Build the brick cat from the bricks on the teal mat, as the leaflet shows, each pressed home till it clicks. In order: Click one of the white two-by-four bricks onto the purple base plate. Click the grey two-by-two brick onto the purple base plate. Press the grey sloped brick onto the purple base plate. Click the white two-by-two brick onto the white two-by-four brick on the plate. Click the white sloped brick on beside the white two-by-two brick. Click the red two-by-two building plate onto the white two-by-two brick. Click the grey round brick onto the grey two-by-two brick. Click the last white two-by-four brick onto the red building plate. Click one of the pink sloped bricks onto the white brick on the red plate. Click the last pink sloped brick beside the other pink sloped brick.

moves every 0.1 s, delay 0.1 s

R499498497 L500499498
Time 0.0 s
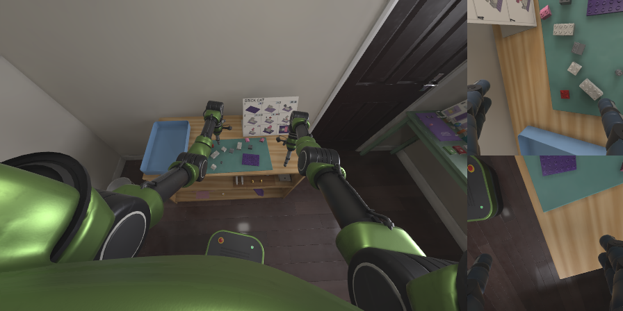C559 R580700376500600500519500598126t500425646i512574647m488574647e570614313 L480695414509588547483548414126t500575645i512426647m488426647e462632318

R498505500504506498500 L498502495501494498500
R497517505509515495500 L494507490502485495500
R493529507516528493500 L489514481503472490500
R489536506521541493500 L484518471503461485500
R483535497524551495500 L482520459501453481500
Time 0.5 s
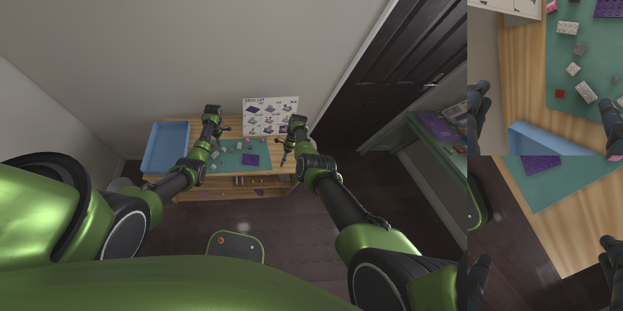C559 R579706378506599510536489592126t500425646i512574647m488574647e569619309 L478698411505586550503550414126t500575645i512426647m488426647e460635314

R478527484524557500500 L482519449499448479500
R472514468521560506500 L485516440495447477500
R466500453518560513500 L489512434492447475500
R462487443514556519500 L495507430489450474500
R459477437511551523500 L500503428486454474500
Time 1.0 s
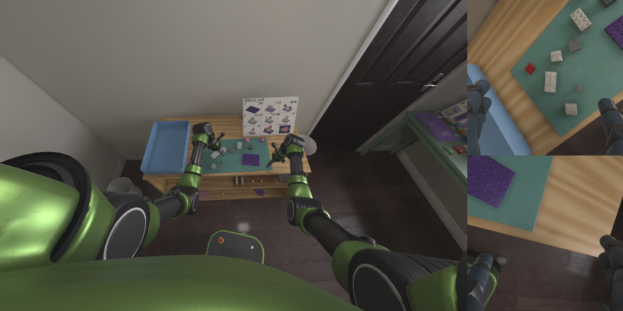C559 R569714371519594527590472534126t500425646i512574647m488574647e564645280 L472704391496588547571535439126t500575645i512426647m488426647e453650291

R462471440508542523500 L503498433485460476500
R466471448505532521500 L506495442486467479500
R476477463503521516500 L506495458489477485500
R486486478501512510500 L504497476494487491500
hold
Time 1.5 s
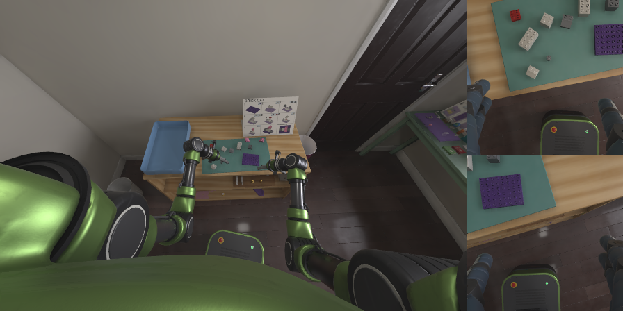C558 R556705352507596529599497484126t500425646i512574647m488574647e560656248 L474704368504595530598503478126t500575645i512426647m488426647e450656270

R498497497
hold
L500499498
hold
B506498503
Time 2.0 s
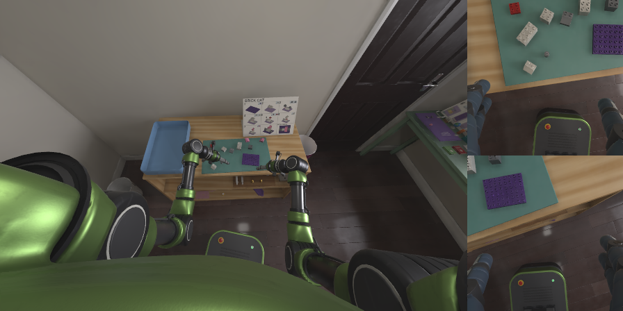C558 R555704350505596528598500481126t500425646i512574647m488574647e559656245 L474704366505596529598500481126t500575645i512426647m488426647e450656267

B515495509
B526491515
B535488520
B543486524
B549485527
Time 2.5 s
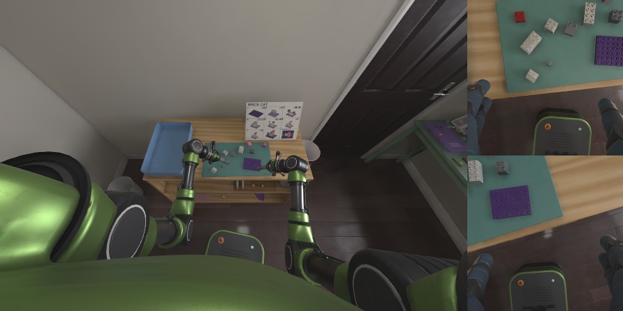C558 R555703350506596529598500481126t500425646i512574647m488574647e560656246 L474704367505596529598500481126t500575645i512426647m488426647e450656268

B553483529
B555483531
B555483532
B553483530
B549484528
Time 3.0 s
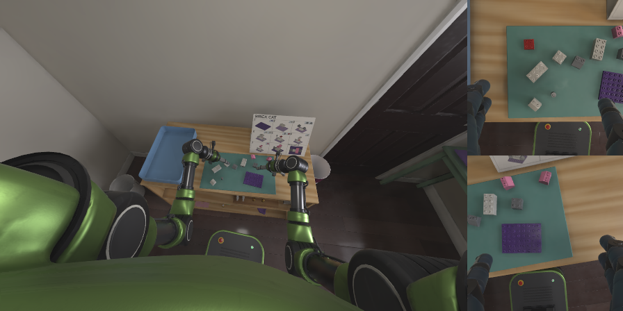C558 R555704350505596528598500481126t500425646i512574647m488574647e559656244 L474704366505596529598500481126t500575645i512426647m488426647e450656267

B543486525
B536488521
B528491516
R498498497501500500500 B518494510
B508498504
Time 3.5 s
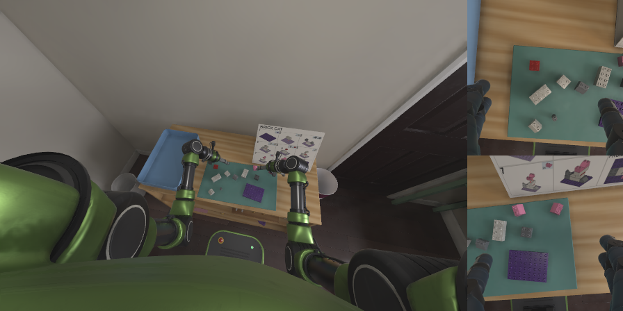C559 R554704349505596528598500481126t500425646i512574647m488574647e558656243 L474704365505596529598500481126t500575645i512426647m488426647e449656265

hold
hold
hold
hold
hold
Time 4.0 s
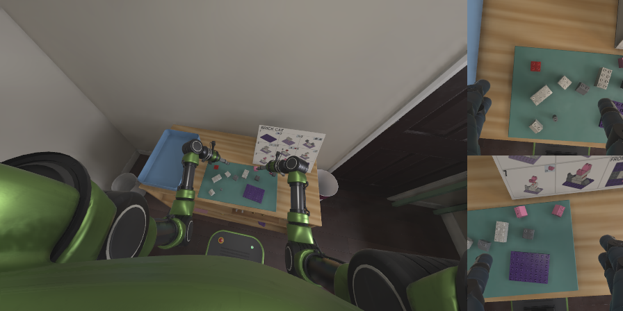C558 R555703350505596529598500481126t500425646i512574647m488574647e560656245 L474704366505596529598500481126t500575645i512426647m488426647e451656267

R492498505498502501500t500507500i500493500m500493500 L493507501492496501500t500492500i500508500m500508500
R483495508496503501500t500512500i500488500m500488500 L485512500484493502500t500488500i500512500m500512500
R473493513493505501500t500511500i500489500m500489500 L477517500477490503500t500489500i500511500m500511500
R467494517492506502500t500511499i500490499m500490499 L476519501476490503500t500489500i500511500m500511500
R461497521490507503500t500511500i500489500m500489500 L482514501481492502500t500489500i500511500m500511500
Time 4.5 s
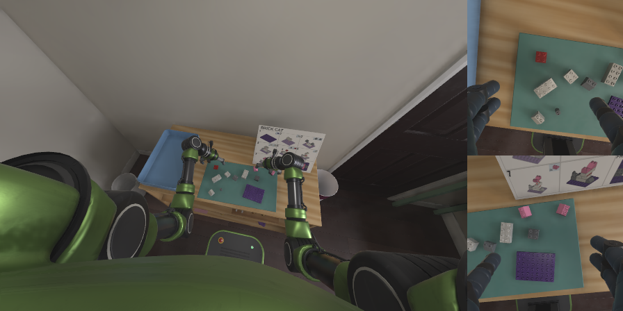C558 R549702353505597524597500477108t500437646i512562647m488562647e559656248 L469708366502599513599500489108t500563646i512438647m488438647e450655273

R457500524489508503500t500511500i500489500m500489500 Lt500489500i500511500m500511500
R455503525489508503500t500512500i500488500m500488500 Lt500489500i500511500m500511500
R454506524489508504500t500511500i500489500m500489500 Lt500489500i500511500m500511500
R456510522490508504500t500511500i500489500m500489500 Lt500489500i500511500m500511500
R460516521491507504500t500512500i500488500m500488500 Lt500489500i500511500m500511500
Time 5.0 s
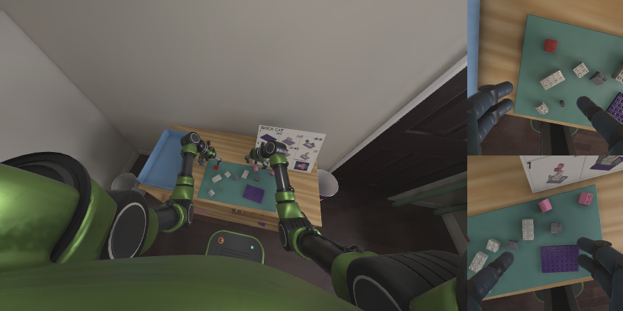C558 R532704362503600508594500467074t500454646i512545647m488545647e556652263 L466711366500600500600500494075t500546646i512455647m488455647e449654280

R470525516493505503500t500512500i500488500m500488500 Lt500489500i500512500m500512500
R481534510496503502500t500503500i500497500m500497500 Lt500497499i500502499m500502499
R490537504498502502500t500512498i500491499m500491499 Lt500488498i500509499m500509499
R495536501t500503500i500498500m500498500 Lt500498500i500502500m500502500
R498532500500501501500t500512497i500491498m500491498 Lt500489498i500509499m500509499
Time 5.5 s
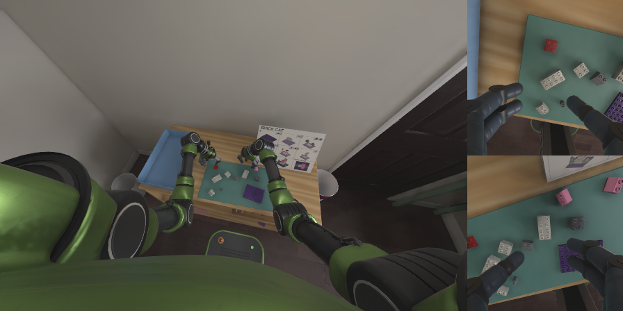C559 R522715367500600500592500461047t500469645i512532646m488532646e552648275 L466711365500600500600500494049t500532645i512467646m488467646e450654280

R500528499t500498500i500499500m500499500 Lt500501500i500501500m500501500
R500519499
Ri500503501m500503501 Lt500504501
Rt500498501
Ri500501500
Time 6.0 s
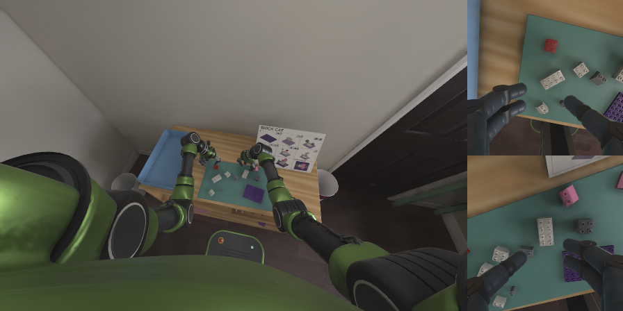C559 R522724367500600499592500461045t500468645i512530646m488530646e551646278 L466711365500600500600500494045t500532645i512469646m488469646e449654280

hold
R501499499
hold
hold
R501498499 L500499498
R501498498
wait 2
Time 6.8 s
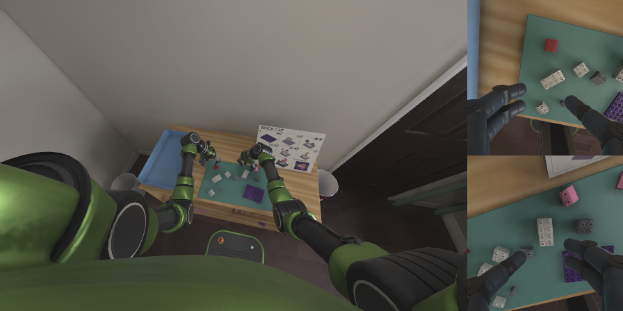C559 R522724367500600500592500461046t500468646i512531646m488531647e552646277 L466711365500600500600500494046t500532645i512469646m488469646e449654280

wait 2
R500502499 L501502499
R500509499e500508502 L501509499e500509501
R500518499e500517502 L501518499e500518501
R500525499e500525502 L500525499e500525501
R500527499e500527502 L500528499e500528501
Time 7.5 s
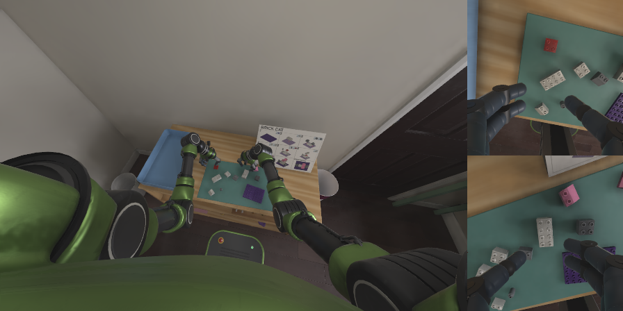C558 R522725367500600500592500461046t500468646i512531646m488531647e552646278 L466711365500600500600500494046t500532645i512469646m488469646e449654280

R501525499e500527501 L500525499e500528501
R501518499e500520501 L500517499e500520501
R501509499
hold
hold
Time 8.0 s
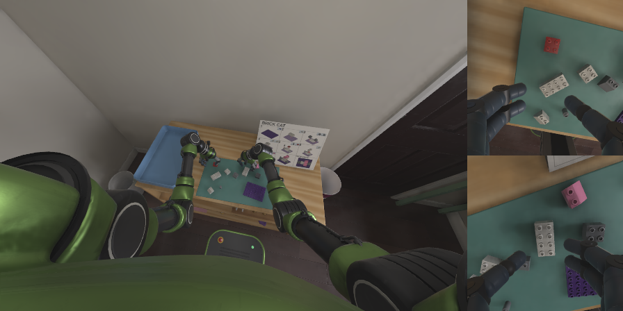C559 R522724367500600500592500461046t500468646i512531646m488531647e552647277 L466711365500600500600500494046t500532645i512469646m488469646e449654280

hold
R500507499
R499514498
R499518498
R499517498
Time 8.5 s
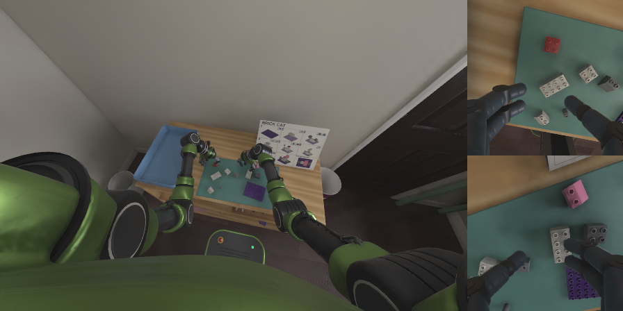C558 R522727367500600500592500461046t500468646i512531646m488531647e551646279 L466711365500600500600500494046t500532645i512469646m488469646e449654280

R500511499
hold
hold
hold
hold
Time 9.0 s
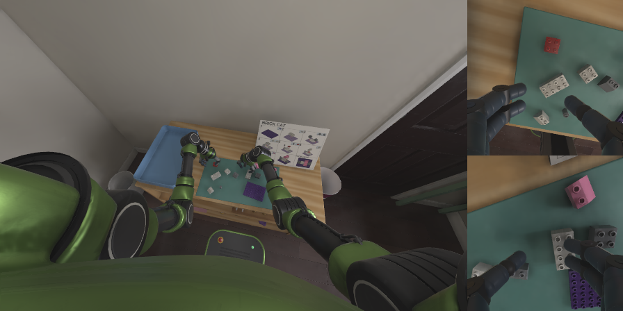C558 R522731367500600500592500461046t500468646i512531646m488531647e551645280 L466711365500600500600500494046t500532645i512469646m488469646e449654280

R509495489501497500500t500502500i500499500m500498500
R516493481501494500500t500511498i500492499m500492499
R517501479500493500500t500503500i500498500m500498500
R513513483500495500500t500512497i500490498m500491498
R508515491t500497501i500500501m500500501
hold
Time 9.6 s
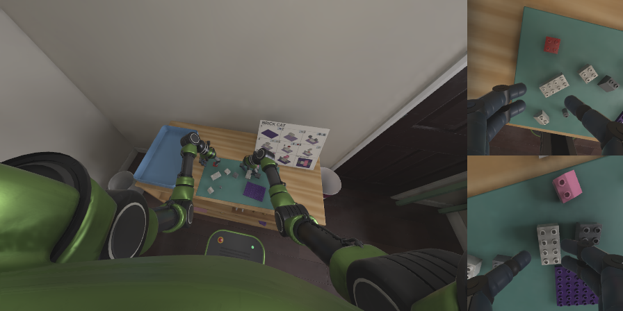C558 R526731362500600500594500467034t500475645i512526646m488526646e553648274 L466711365500600500600500494046t500532645i512469646m488469646e449654280

Rm500503501
Ri500502500
hold
R500499498
R500502498500499499500
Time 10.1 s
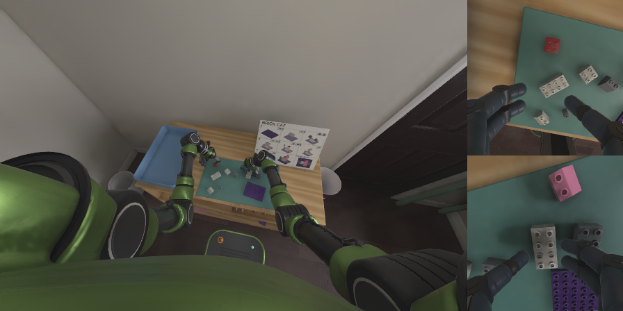C558 R527734361500600500594500467038t500472646i512527647m488527647e554648274 L466711365500600500600500494046t500532645i512469646m488469646e449654280

R500505498
R500509499
R500511499
R500511499
R500508498
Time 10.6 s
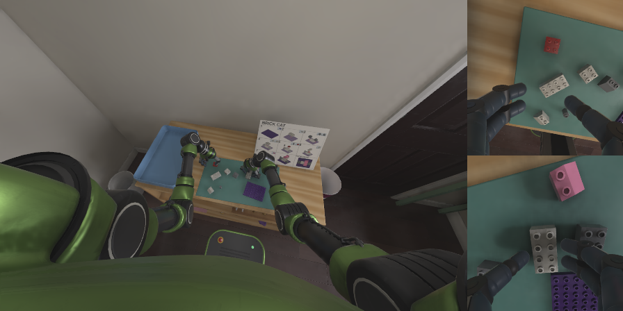C558 R527737361501600500595499468038t500472646i512527647m488527647e553648275 L466711365500600500600500494046t500532645i512469646m488469646e449654280

R500505498t500505500i500495500m500495500
hold
Rt500505500i500495500m500495500
Rt500505500i500495500m500495500
Rt500501500i500499500m500499500
Rt500510496i500493497m500492497
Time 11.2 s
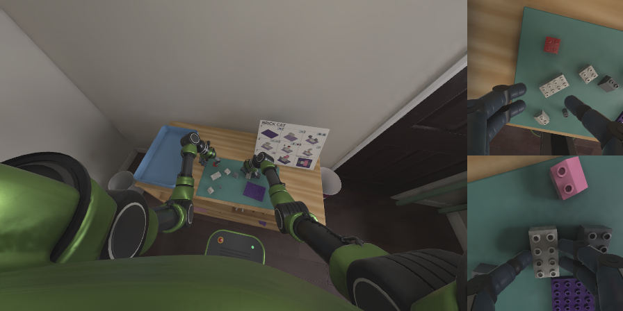C558 R527739361501600500595499468029t500477646i512523647m488522647e553647276 L466711365500600500600500494046t500532645i512469646m488469646e449654280

Rt500519492i500485495m500485494
Rt500525488i500480493m500480492
R500493500t500524489
R500482499t500523490i500480493m500480493
R501471498500494500500
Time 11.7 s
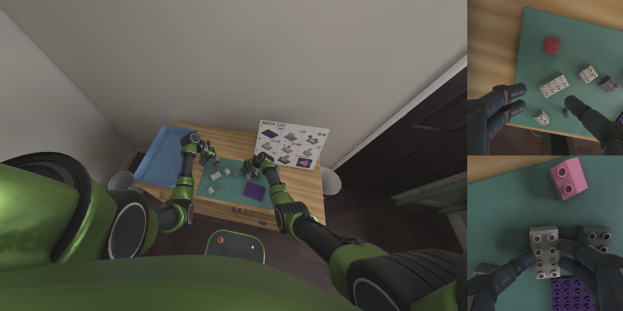C559 R527737361501600500595499468025t500479644i512522646m488522646e553647276 L466711365500600500600500494046t500532645i512469646m488469646e449654280

R502465495500483500500
R503468492500469500500
R503478489500454500500
R504488487499443499500
R504494486499436499500
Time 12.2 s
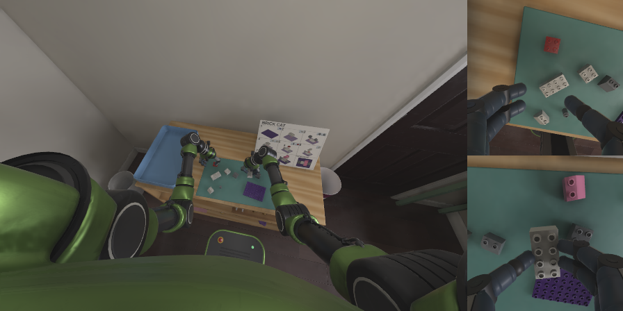C558 R528727359501600501600499503025t500479644i512522646m488522646e554648275 L466711365500600500600500494046t500532645i512469646m488469646e449654280

R504497486499434500500
R504498485499433500500
R504498484499433500500
R503498484500433500500
R504498483505434499500
